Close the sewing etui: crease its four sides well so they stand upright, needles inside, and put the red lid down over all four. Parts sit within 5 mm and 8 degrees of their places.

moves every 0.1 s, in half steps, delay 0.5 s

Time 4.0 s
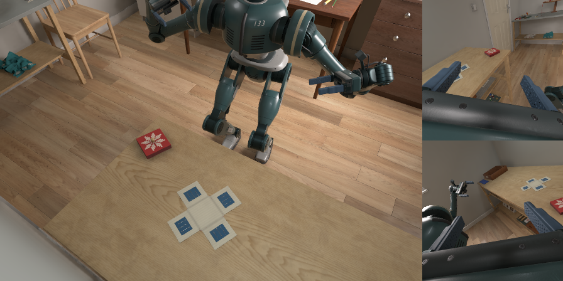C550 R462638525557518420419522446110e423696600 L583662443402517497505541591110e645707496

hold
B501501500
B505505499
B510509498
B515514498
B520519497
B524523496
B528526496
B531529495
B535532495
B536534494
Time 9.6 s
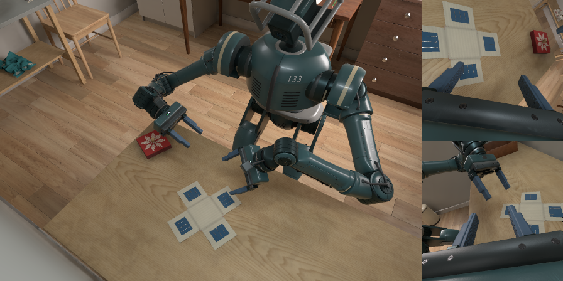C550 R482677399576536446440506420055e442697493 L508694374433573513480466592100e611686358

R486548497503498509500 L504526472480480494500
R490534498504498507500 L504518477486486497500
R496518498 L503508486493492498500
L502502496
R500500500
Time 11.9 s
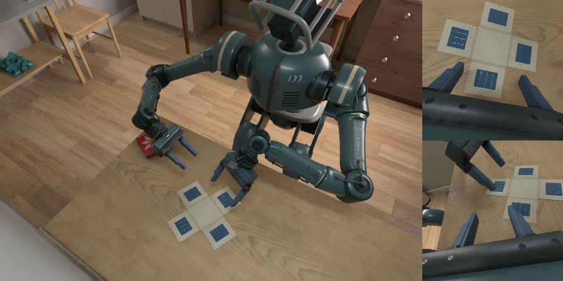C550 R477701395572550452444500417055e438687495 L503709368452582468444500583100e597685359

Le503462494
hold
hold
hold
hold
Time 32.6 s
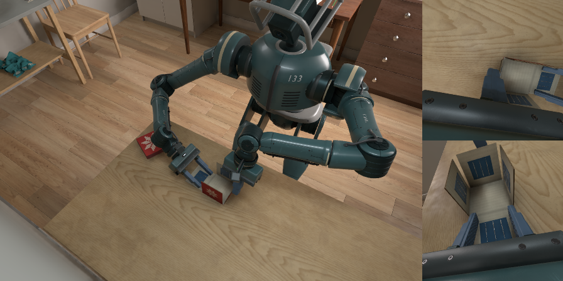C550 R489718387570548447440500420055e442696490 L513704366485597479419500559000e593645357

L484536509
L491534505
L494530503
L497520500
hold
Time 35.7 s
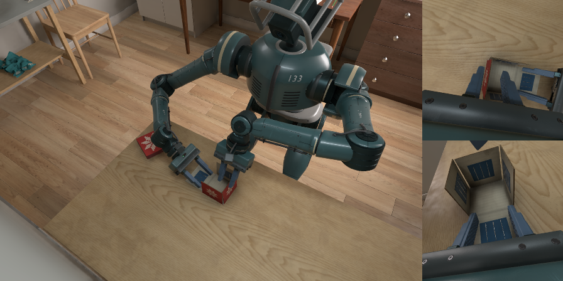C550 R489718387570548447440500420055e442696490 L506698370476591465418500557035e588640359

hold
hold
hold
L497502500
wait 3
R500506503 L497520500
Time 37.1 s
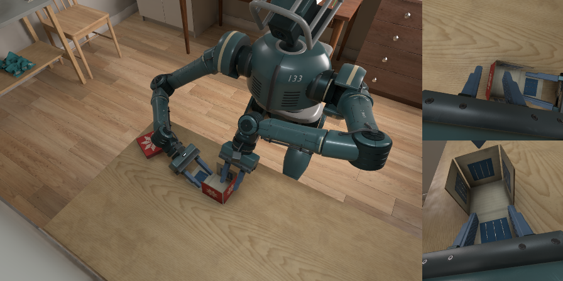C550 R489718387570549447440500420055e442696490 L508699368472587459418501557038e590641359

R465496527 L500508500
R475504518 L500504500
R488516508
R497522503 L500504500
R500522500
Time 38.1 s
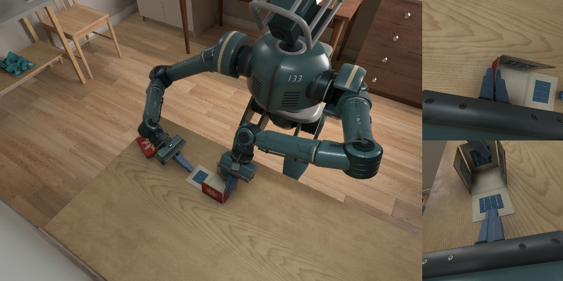C550 R476718397569550448440500420000e440692500 L508711368472587459417500556001e589647358

R514498492 L500506500
R509492495
R509484495
R509476495
R513468493
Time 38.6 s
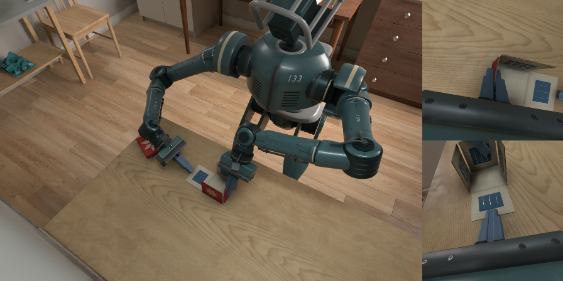C550 R476719396569550448440499420000e441692500 L508711368472587459417500556001e588647358

R516464491
R522462485
R528460483
R536462477
R543468473
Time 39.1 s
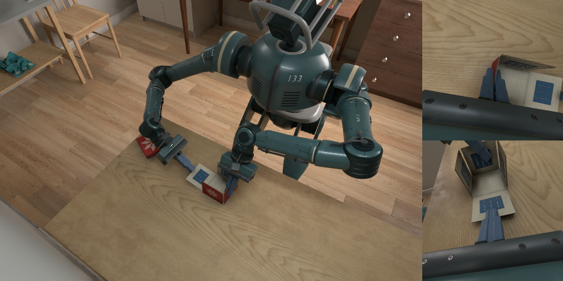C550 R477715396569551448440500420000e440691499 L508711368473587459417501556001e589647358

R548478469
R549490468
R549502468
R548514469
R539532475
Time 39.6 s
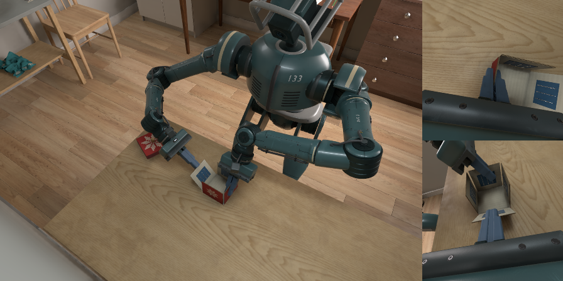C550 R482705392569550448440499420000e439689495 L508711368473587458417501556001e588647358

R528546483
R516560491
R513544491
R510538493
R507534493
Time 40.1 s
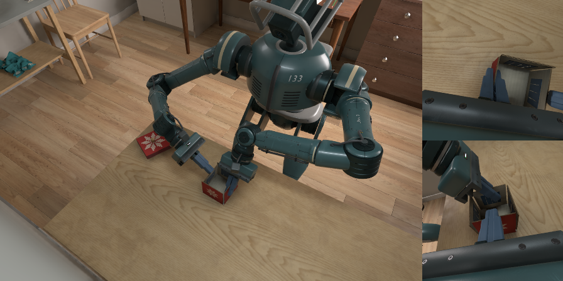C550 R495700383569549447440498420000e440691484 L508711368473587459417501556001e588647358

R506534495
R504532496
R501520499
hold
hold
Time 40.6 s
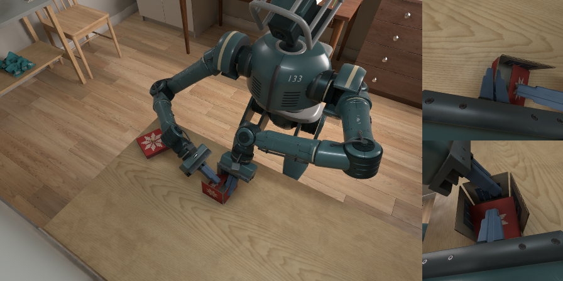C550 R500713380569550448440499420000e443696481 L508711368473587459417500556001e588647358

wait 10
R499502501
R494482505e490482504
R484456512
R461434525
R443432539
R433438546503506500500
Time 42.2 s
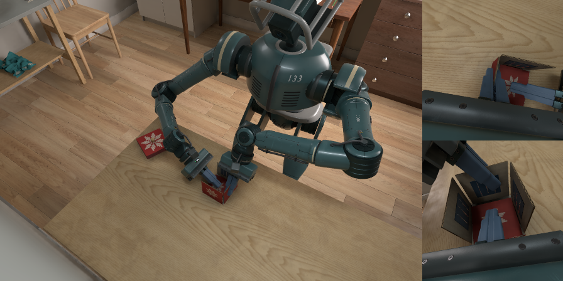C550 R500717380569550448440499420000e444698481 L508711368472587459417500556001e588647358

R430450548506516500540
R440470545510524502540
R452492536513530502540
R458502531513534502540 L499506501500500500500
R459504530513534502500
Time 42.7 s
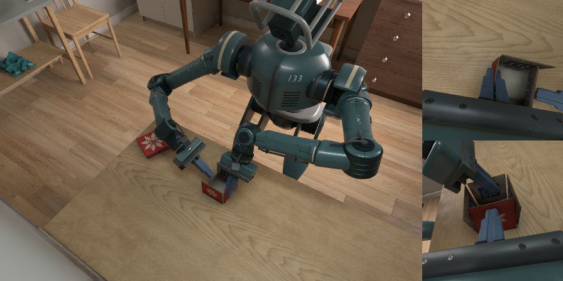C550 R493705385569550448440499420000e440691486 L508711368472587459417500556001e588647358

R461504531513534502500
R461504531513534502500
R459504532513534502500
R459504532511534503500
R459504532514534503500
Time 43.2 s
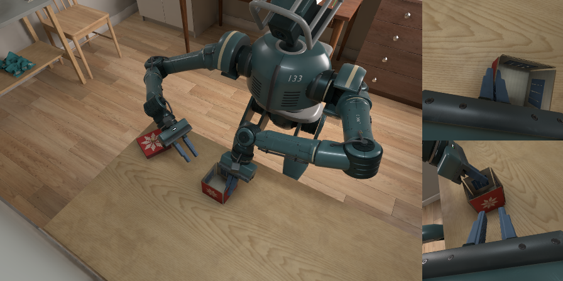C550 R477698396555556438423505436027e437680504 L508711368473587459417500556001e588647358

R459504532514534503500
R458504534513534502500
R458506534513534502500
R459508535513534502500
R459508535513534502500
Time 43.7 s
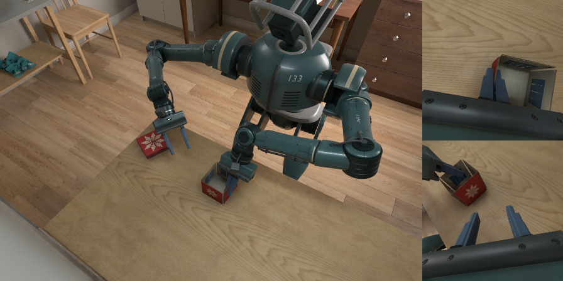C550 R467699404534564431408508462049e438670518 L508711368473587459417500556001e588647358

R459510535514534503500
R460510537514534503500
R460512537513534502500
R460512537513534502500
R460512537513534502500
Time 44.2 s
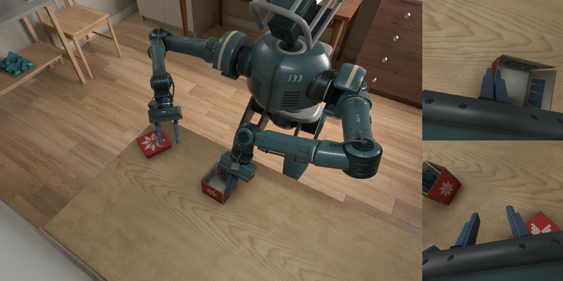C550 R455700415508573433400508498049e441662526 L508711368473587459417500556001e588647358

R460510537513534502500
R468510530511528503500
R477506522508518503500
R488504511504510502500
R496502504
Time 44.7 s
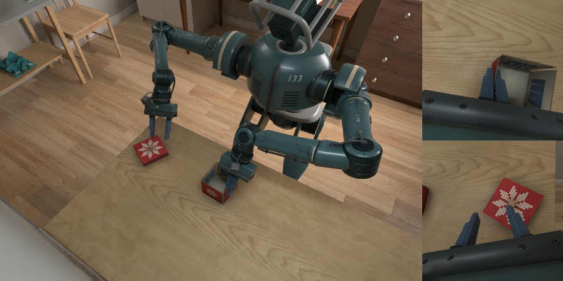C550 R444703425486581443405505531049e444658531 L508711368473587459417500556001e588647358

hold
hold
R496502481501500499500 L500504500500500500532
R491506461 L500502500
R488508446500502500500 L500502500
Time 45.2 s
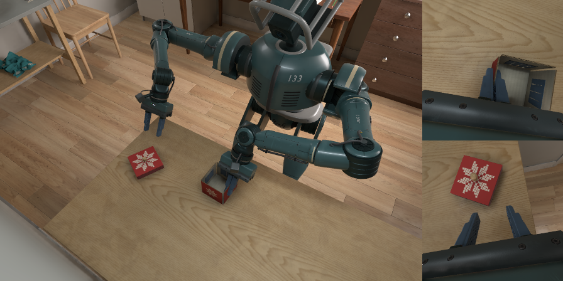C550 R437704432472585454414499551049e444657532 L508711368473587459417500556001e588647358

R485506437499504501500 L500496500
R484506433500504500500 L500474500
R483508431500504500500e482542424 L501450499500502500500
R484516436500504500500 L512432492499506501500
R485524443499504501490 L523428484497512503500e552462498
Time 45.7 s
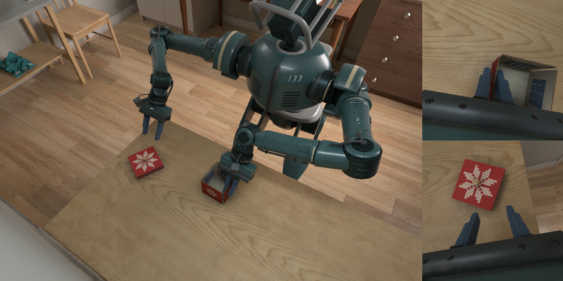C550 R436705427473585455414500551049e442662527 L508712368473587459417500556015e588647358

R486530461 L542446472494520505500e577476494
R489530480500500500460 L557472461493528507500e605500490
R495518491500500500461 L564488457491532508500e620514494
L561490457491530508500
L551490466494524505500
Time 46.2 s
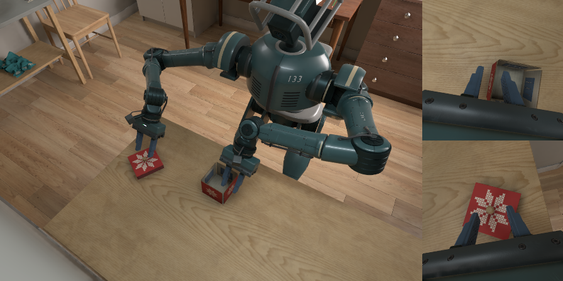C550 R432708410471585456416500554049e436675508 L509702368471587459418500558033e591643358

L535494476496518504500
L519498488
R500498500
R500488500 L500500500500500500500
R500476500
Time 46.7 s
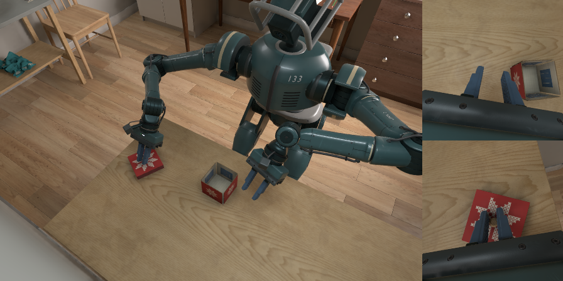C550 R429714404471585456416500555016e436679502 L523694358456582463435500576033e619642357

R501456501
R501446501
R500464500
R499488499
hold
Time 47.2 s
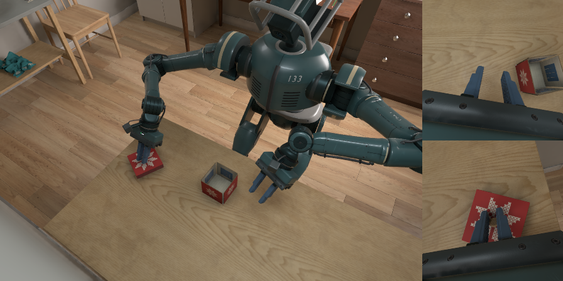C550 R429712405471585456417500555015e436678502 L528693355451580465442500581033e628645358

hold
hold
hold
hold
L500498500
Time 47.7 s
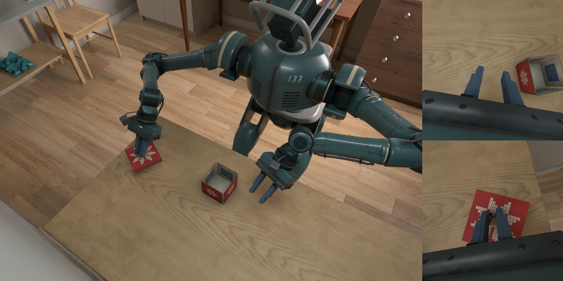C550 R429703405471585456417500555015e435676501 L528693355451580465441500581033e628645358

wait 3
R523490492500496500500
R547478480500490500500
R569466471500486500500
R582462468500484500500
R585460465500484500500
R589460464500484500500
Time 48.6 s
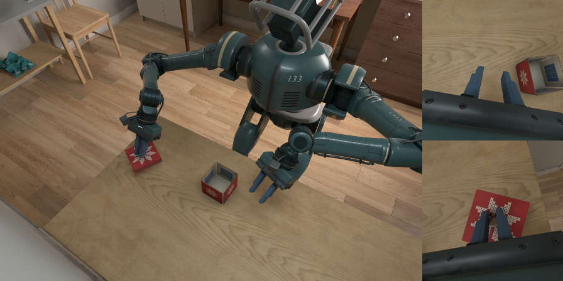C550 R430703405471585456416500555015e435676501 L528692355452580465441500581033e628644358

R591464462500484500500
R592472464500482500500
R592482464500482500500
R595490461500482500500
R595496461500482500500
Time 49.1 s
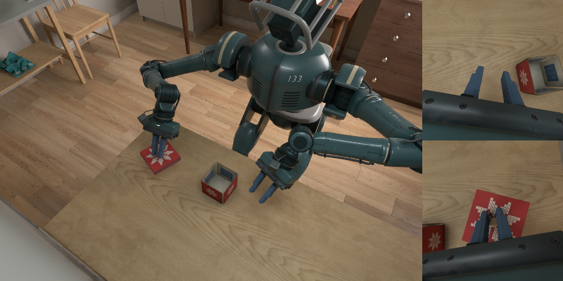C550 R450694396477585452410500543015e435677488 L528692355452580465441500581033e628644358

R595500461500482500500
R596500462500482500500
R592502464500484500500
R572512471499488499500
R547520480499490499500
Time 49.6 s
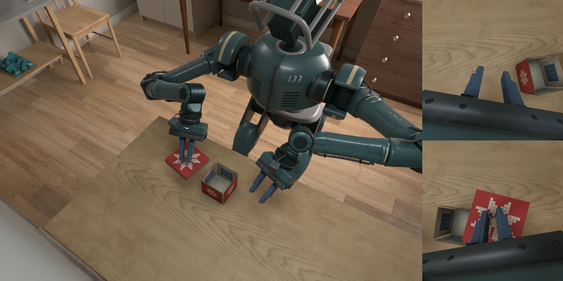C550 R476688386485585449404499528015e440676466 L528692355452580465441500581033e628644358

R523516492
hold
hold
hold
hold
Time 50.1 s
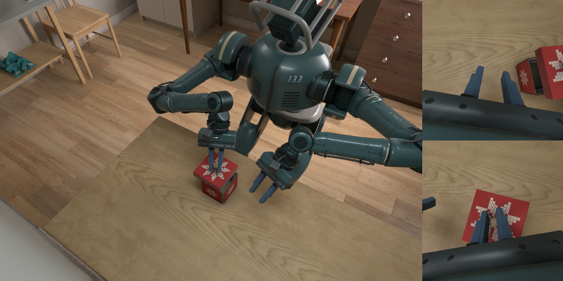C550 R497689377491585448401499515015e449676448 L528692355452580465441500581033e628644358

R499504499
R497508497500502500500
R496514498
R499518501
R500522500
R500524500
R500526500
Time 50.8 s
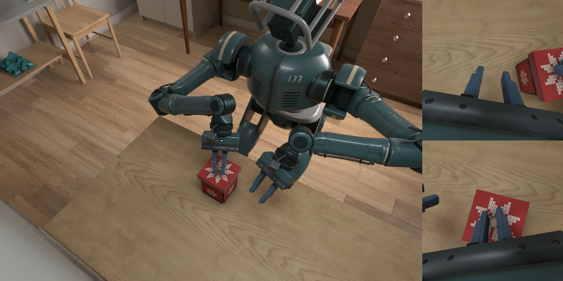C550 R500691376493585447401499512015e450677447 L528692355451580465441500581033e628644358

R500524500
R500514500
hold
hold
R500502500503500500535
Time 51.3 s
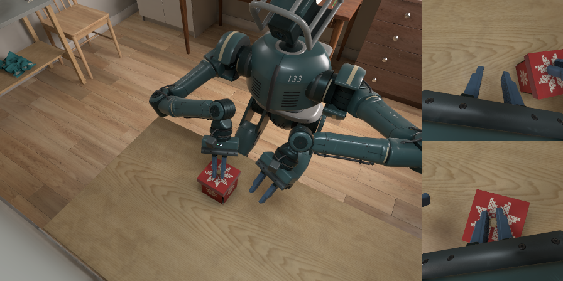C550 R500696376492585448401499513015e450680448 L528692355452580465441500581033e628644358

R500500500
R500498500500500500500
R500492503
R501474510
R498456521
R479446536
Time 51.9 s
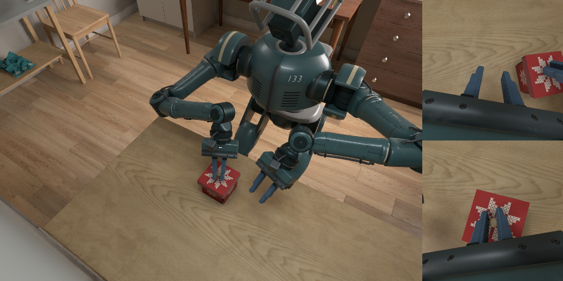C550 R500699376492585448401499513015e450681449 L528692355451580465441500581033e628645358

R454446548e459450547
R436450554e451450568
R433458554e456468576
R443468545e471484563
R459478530
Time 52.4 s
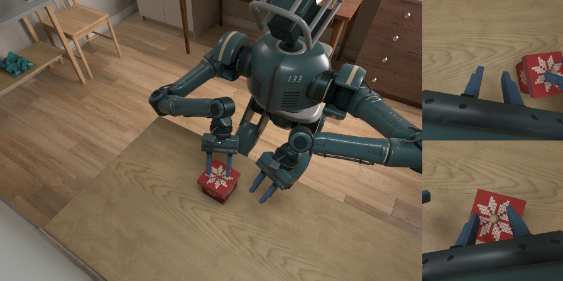C550 R500694378493585448401499513050e450679448 L528692355451580465441500581033e628644358

R478490515
hold
hold
hold
hold
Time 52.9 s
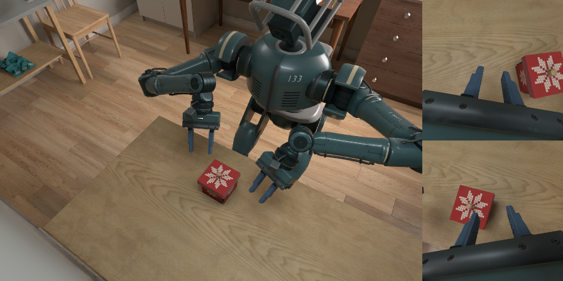C550 R485681391493585447401500513050e439670465 L528692355451580465441500581033e628644358

hold
hold
hold
hold
hold
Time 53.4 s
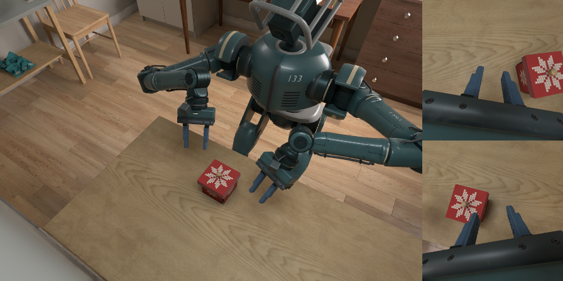C550 R482680393493585448401500513050e438669467 L528692355452580465441500581033e628644358

hold
hold
hold
hold
hold
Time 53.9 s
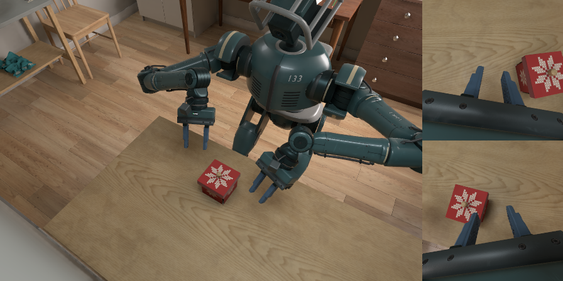C550 R482680393492585448401499513050e438669467 L528692355452580465441500581033e628644358

done
